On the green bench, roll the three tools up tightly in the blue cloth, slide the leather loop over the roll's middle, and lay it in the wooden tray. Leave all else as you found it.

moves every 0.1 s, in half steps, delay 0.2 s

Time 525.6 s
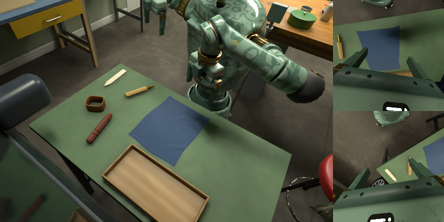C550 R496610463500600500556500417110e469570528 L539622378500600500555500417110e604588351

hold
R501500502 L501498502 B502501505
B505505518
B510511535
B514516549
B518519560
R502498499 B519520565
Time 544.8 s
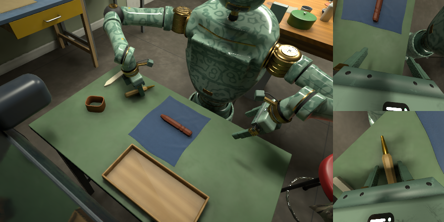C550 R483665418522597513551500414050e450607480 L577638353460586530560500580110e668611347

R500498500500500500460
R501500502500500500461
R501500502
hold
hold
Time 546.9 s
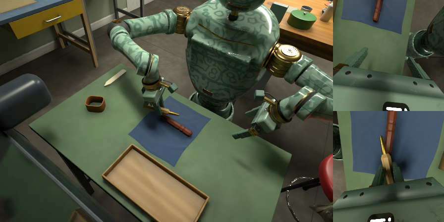C550 R508653377525597492467501406023e461608445 L577638353460586530560500580110e668611347

R531526448497530499500
R520542465497522499500
R509546484498512501500
R502540496498504501510
R501524502500500500507
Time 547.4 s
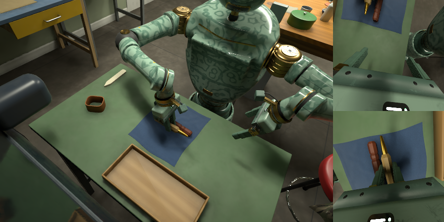C550 R517658361521597485441500419023e470612432 L577638353460586530560500580110e668611347

hold
hold
R500494500
R500472500
R502452503498500501532
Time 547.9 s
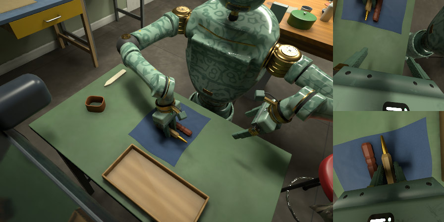C550 R518664361521597485440500420030e471615432 L577638353460586530560500580110e668611347

R512462518
R520484530500500500540
R515496523502500499520
hold
hold
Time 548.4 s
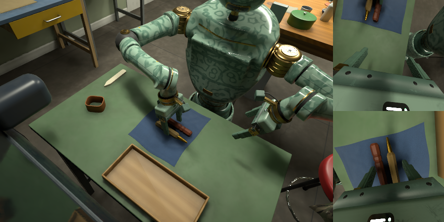C550 R520657364520597484440500420074e469611433 L577638353460586530560500580110e668611347

R500502500
R501516502
R501530502
R500532500
R500524500
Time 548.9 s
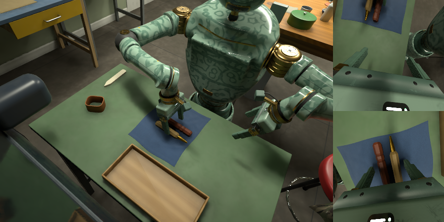C550 R521658365521597485440500420082e469612433 L577638353460586530560500580110e668611347

R501512502
hold
hold
R500500500500500500480
hold
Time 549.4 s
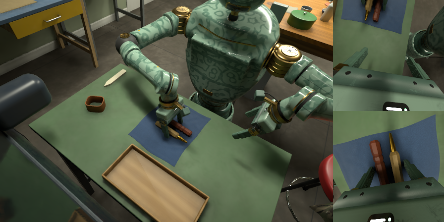C550 R521664365521597485440500420082e469615433 L577638353460586530560500580110e668611347

hold
R501498502
R501498502498500501485
hold
R499498503500500500511
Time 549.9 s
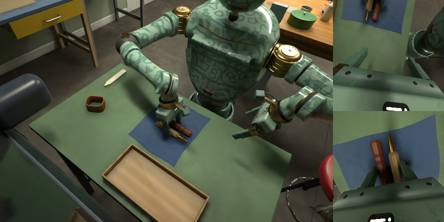C550 R521664365521597485440500420062e469615433 L577638353460586530560500580110e668611347

hold
R500498500
hold
hold
R501500502
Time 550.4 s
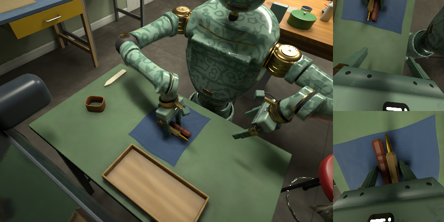C550 R520664365521597484440500420060e469615433 L577638353460586530560500580110e668611347

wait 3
R500464500
R498430504
R488422515500508500500
R474436529500516500500
R456464546500526500500e463492549
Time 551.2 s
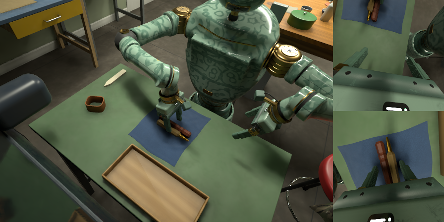C550 R520655365520597484439500421060e469611433 L577638353460586530560500580110e668611347

R443488559500534500497
R438500565502538499500
R439502567502538499500
R439504567500538500500
R438502565500538500500
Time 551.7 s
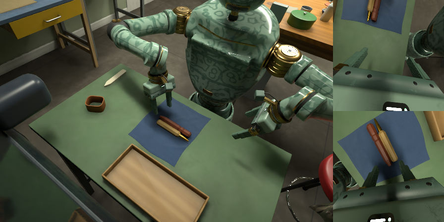C550 R507648379516596479419500441057e459608447 L577638353460586530560500580110e668611347

R438502565502538499500
R439502567503538501500
R437502568503538501497
R437502568500538500500
R436502566500538500500
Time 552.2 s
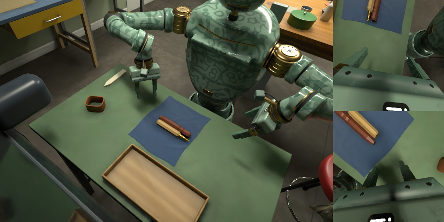C550 R490649397507596475404500473056e451610469 L577638353460586530560500580110e668611347

R438502565501538502500
R439502567503538501500
R439502567502538499500
R437502568500538500497
R437502568500536500500
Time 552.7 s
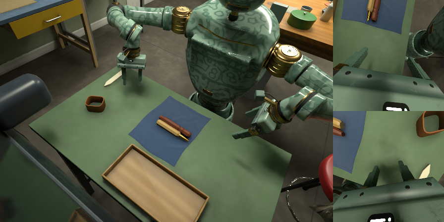C550 R473650414498597474400500508054e450611493 L577638353460586530560500580110e668611347

R437502568501536502500
R437502568501538502500
R439500567500538500500
R442500565500536500500
R464502540503522501500
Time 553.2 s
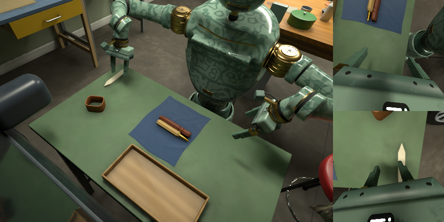C550 R457651432489596476409500541051e456610515 L577638353460586530560500580110e668611347

R488500515
hold
R500498500500500500500
hold
R500506500
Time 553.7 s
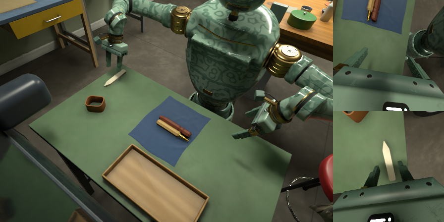C550 R451651439486597478415500553051e459609523 L577638353460586530560500580110e668611347

R503534501
R504562499
R503566501
R501552502
R501528502
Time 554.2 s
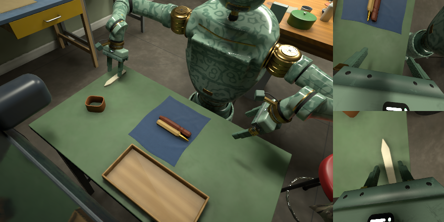C550 R451660439487597478415500553051e460610523 L577638353460586530560500580110e668611347

hold
hold
R500498500498500501460
R500500500498500501460
R501500502500500500460
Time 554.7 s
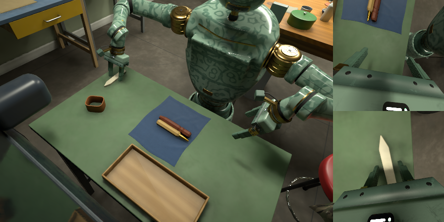C550 R451665439486597478415500553051e460611523 L577638353460586530560500580110e668611347

R501500502502500499475
hold
hold
R506468494500484500500
R513440487500470500500
R526440473500462500500
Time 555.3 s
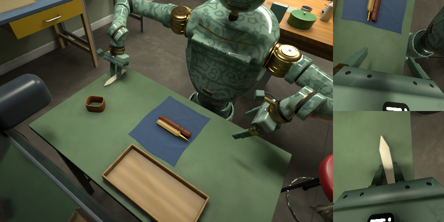C550 R451665439487597478415500552025e460611524 L577638353460586530560500580110e668611347

R537460458500462500500
R549480444500462500500
R558492435500462500500e472502432
R564498434500462500500
R564498431498462501500
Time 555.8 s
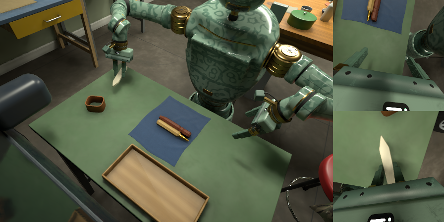C550 R460654429495597475402500520025e456611515 L577638353460586530560500580110e668611347

R564500431499462498500
R564500431499462498500
R564500434499462498500
R564500434498462501500
R564500434498464501500
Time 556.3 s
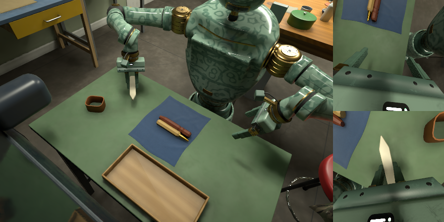C550 R477654410504597475401500485025e450612493 L577638353460586530560500580110e668611347

R564498434500464500500
R564498434499462498500
R564500434499462498500
R562500435498462501500
R564498434498462501500
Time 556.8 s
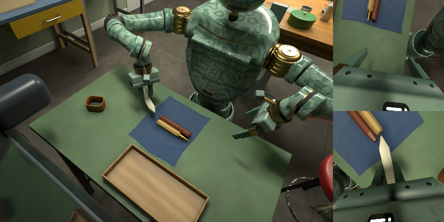C550 R494654392513597478412501452025e451613469 L577638353460586530560500580110e668611347

R564500434497462499500
R562500435499462498500
R561498436500464500500
R559500437498466501500
R544514454497474499500
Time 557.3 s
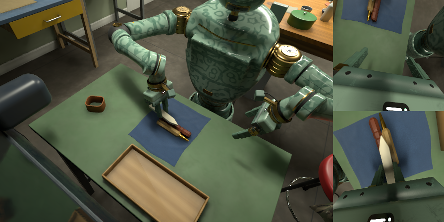C550 R511654374520597484435501424025e460611446 L577638353460586530560500580110e668611347

R524526475497484499513
R509520492
hold
R500498500500500500500
hold
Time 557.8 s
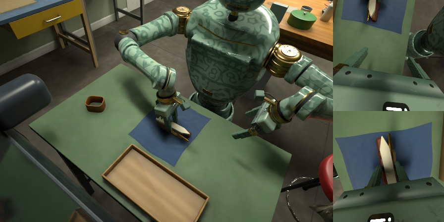C550 R519658366522597487449500414038e469612434 L577638353460586530560500580110e668611347

hold
hold
R501472504 L479510526498500497481
R502450513499502498496 L455524551496500493461
R504462545498504497500 L444530561493500493500
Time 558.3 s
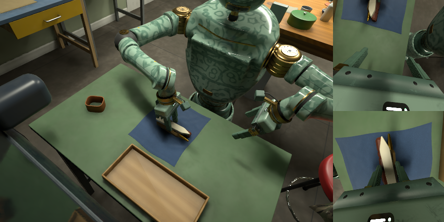C550 R519658365522597487449500414038e469612434 L576638353460587530560500580110e668611347

R506486578498506497496 L446528563493500493477
R509496593497506495500 L446526563496500493500
R510498594498506494496 L447528561496500493481
R510500594498506494500 L449530560496500493500
R510504594498506494500 L448530559494500494492
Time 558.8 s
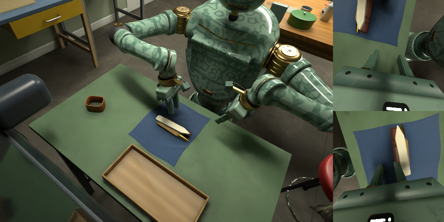C550 R520651382524595483445499417027e462610443 L562646370467591526560500580038e651615339

R509516590498506494500 L451536556494500494500
R509530578499506496500 L458542549496500493500
R506524549501504497500 L474530529497500495500
R503508519499502498497
R502498503500500500497
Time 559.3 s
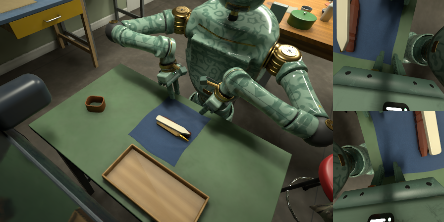C550 R522655404527594479440500420027e454616460 L550656384473594521560500580025e627619335

L503498501
R500500500
hold
hold
hold
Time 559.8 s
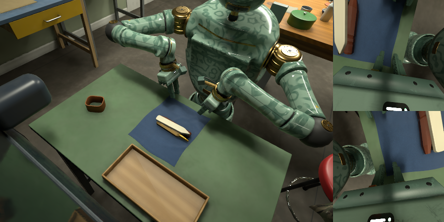C550 R522656405527594479440500420024e453617462 L549656384473594520560500580025e624619335

hold
R500528500 L500528500
R499554498 L499552498
R499552498 L499550498
R500532500 L500530500
R499514503 L503514501
hold
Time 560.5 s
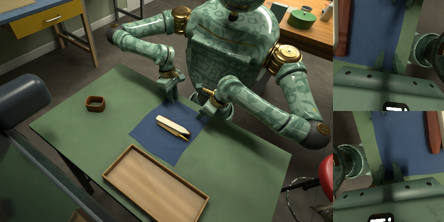C550 R522665404527594479440500420024e454621463 L549665384473594521560500580025e625623335

L501508502
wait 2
R499506498 L499506498
R497504495501500502496 L497506495500500500496
R494504494 L496506493
R494504494500500500495 L496506493500500500493
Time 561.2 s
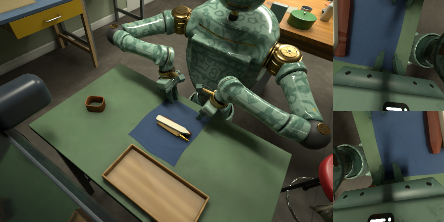C550 R522665404528594479440500420024e454622463 L549665384472594521560500580025e626624335

R494504492 L496506493
R496504493500502500495 L496506493499500498495
R496504493 L496506493
R495504496500500500497 L496506493499500498497
R495504496
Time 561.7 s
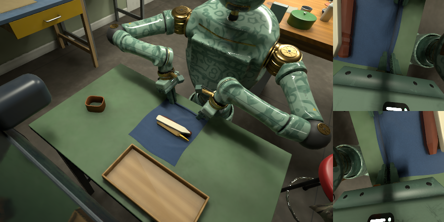C550 R521665403527594479440500420010e454622463 L548665383472594521561500580010e626624335

R497504495501500502495 L497504495500498500495
R497504495 L497504495
L497506495
hold
hold
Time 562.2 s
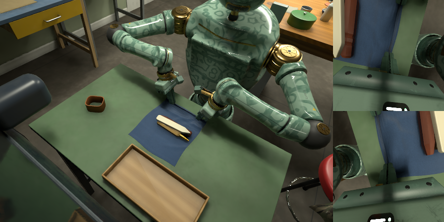C550 R520665402527594479440500420002e454622463 L547665381473594521560500580002e625624335

hold
R495478496502500499500 L497478495
R493452493503500498500 L494452492502500499500
R486434483508500494500 L486434483507500493500
R481432474515500490500 L481430474516500487500
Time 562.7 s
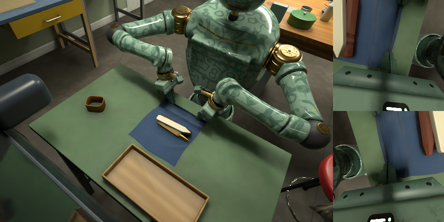C550 R520663401527594480440500420002e454621462 L547664381473594521560500580002e625623335

R473436463519500485500 L472434461519500485500
R465442454521500484500 L465442451522500486500
R459456446522500483500 L460456443522500486500
R455472439522500483500 L455472439522500483500
R451492437522502486500 L451492434521500481500
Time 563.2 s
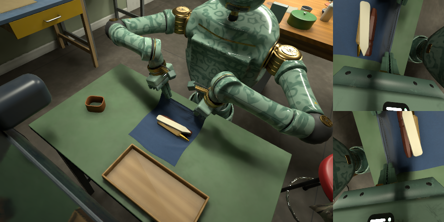C550 R514646393537593492441517421002e455612456 L540647372482593534559483579002e618613334

R450508439523502485500 L451508434522500483500
R455526443525500483500 L457528439524500482500
R461538452525500483500 L466540448524500479500
R471546464523502485500 L475548462521500481500
R480548477520500487500 L483550475517500486500
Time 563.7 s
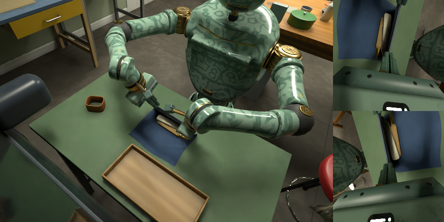C550 R502645377552584512446544428002e463607441 L528645356497584554555456571002e601608338

R489548491513500494500 L492548488509500492500
R496542498504500499514 L498542494502500496514
R498526501 L502524499
L501508502
hold
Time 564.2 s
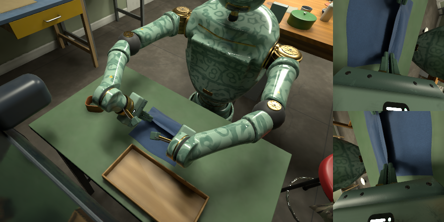C550 R497657371561576523452559435006e472612430 L523657350506576565549441564016e586612344

hold
hold
hold
hold
hold
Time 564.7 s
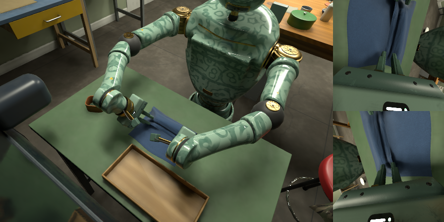C550 R497658371561576523451559435016e473612429 L523658350506576565549441564016e586613344

hold
R494490494488500508500 L496492493488500508500
R488482486478500517503 L489484483477500515503
R485480481473500520500 L484480479473498520500
R485486477473500520500 L483486478473498520500
R480496473473500520500 L482494473473500520500
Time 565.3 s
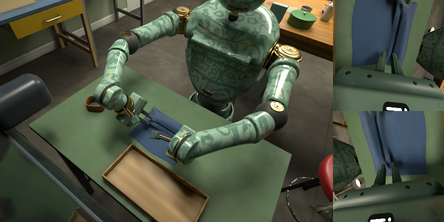C550 R495656369556581517448550431018e470611432 L522657348502581558552450569019e589611343

R478500471473500520504 L480498473473500520504
R478500471473500520500 L478500471473500520500
R478500471473500520500 L478502471473500520500
R477502469473500520500 L478500471474500522500e519514492
R478500471473500518500 L480500473474500519500
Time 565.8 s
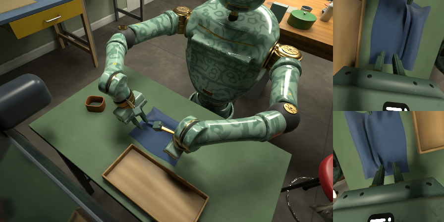C550 R490655362539592495441521422023e466609436 L517656341485592536559479578023e595610340

R488498482483500511500 L487500484484500513500
R495498496495502503503 L495498496493500504503
hold
R501500502500500500500
hold
